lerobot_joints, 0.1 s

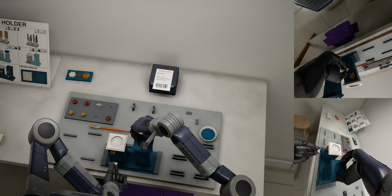R joints 35 88 -70 90 91 -74 -5, 508 -51 186, 0 0 -100, 50 87 0, 41, tips 15 19 124, 24 75 125, 6 75 125, -10 40 66, -21 39 59. L joints 4 100 -115 124 42 -93 -39, 424 49 106, 99 15 -7, 4 17 99, 6, tips 15 -36 124, 23 -57 126, 7 -57 125, -9 -40 59, -21 -37 56. Torso joints 487. Base. Camera -311 -239 1621, 57 12 -81, 18 -98 -2
{"right_j1.pos": 34.8, "right_j2.pos": 87.6, "right_j3.pos": -69.6, "right_j4.pos": 90.0, "right_j5.pos": 90.9, "right_j6.pos": -73.6, "right_j7.pos": -5.5, "right_grip.pos": 43, "right_thumb_x.pos": 15.3, "right_thumb_y.pos": 18.8, "right_thumb_z.pos": 124.4, "right_index_x.pos": 23.6, "right_index_y.pos": 74.9, "right_index_z.pos": 125.3, "right_middle_x.pos": 6.3, "right_middle_y.pos": 74.8, "right_middle_z.pos": 125.2, "right_ring_x.pos": -9.7, "right_ring_y.pos": 40.2, "right_ring_z.pos": 66.0, "right_little_x.pos": -21.2, "right_little_y.pos": 39.0, "right_little_z.pos": 59.3, "left_j1.pos": 4.5, "left_j2.pos": 99.6, "left_j3.pos": -115.2, "left_j4.pos": 123.7, "left_j5.pos": 42.4, "left_j6.pos": -93.1, "left_j7.pos": -39.4, "left_grip.pos": 7, "left_thumb_x.pos": 15.2, "left_thumb_y.pos": -35.9, "left_thumb_z.pos": 123.6, "left_index_x.pos": 23.4, "left_index_y.pos": -57.2, "left_index_z.pos": 125.6, "left_middle_x.pos": 6.9, "left_middle_y.pos": -57.4, "left_middle_z.pos": 125.1, "left_ring_x.pos": -9.4, "left_ring_y.pos": -40.2, "left_ring_z.pos": 58.7, "left_little_x.pos": -20.7, "left_little_y.pos": -36.8, "left_little_z.pos": 55.6, "t1.pos": 486.8, "forward.pos": 0.0, "left.pos": 0.0, "turn_left.pos": 0.0}

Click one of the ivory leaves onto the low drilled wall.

{"right_j1.pos": 35.4, "right_j2.pos": 86.3, "right_j3.pos": -70.5, "right_j4.pos": 90.6, "right_j5.pos": 90.0, "right_j6.pos": -72.8, "right_j7.pos": -5.8, "right_grip.pos": 47, "right_thumb_x.pos": 15.3, "right_thumb_y.pos": 14.9, "right_thumb_z.pos": 124.5, "right_index_x.pos": 23.5, "right_index_y.pos": 74.9, "right_index_z.pos": 125.4, "right_middle_x.pos": 6.2, "right_middle_y.pos": 75.8, "right_middle_z.pos": 125.3, "right_ring_x.pos": -9.7, "right_ring_y.pos": 40.2, "right_ring_z.pos": 66.0, "right_little_x.pos": -21.0, "right_little_y.pos": 39.1, "right_little_z.pos": 59.3, "left_j1.pos": 5.3, "left_j2.pos": 99.6, "left_j3.pos": -116.9, "left_j4.pos": 121.8, "left_j5.pos": 40.8, "left_j6.pos": -89.3, "left_j7.pos": -47.7, "left_grip.pos": 0, "left_thumb_x.pos": 16.5, "left_thumb_y.pos": -45.6, "left_thumb_z.pos": 120.1, "left_index_x.pos": 22.8, "left_index_y.pos": -54.3, "left_index_z.pos": 124.6, "left_middle_x.pos": 6.4, "left_middle_y.pos": -52.3, "left_middle_z.pos": 122.9, "left_ring_x.pos": -9.6, "left_ring_y.pos": -40.4, "left_ring_z.pos": 58.2, "left_little_x.pos": -20.2, "left_little_y.pos": -36.8, "left_little_z.pos": 55.9, "t1.pos": 487.9, "forward.pos": 0.0, "left.pos": 0.0, "turn_left.pos": 0.0}
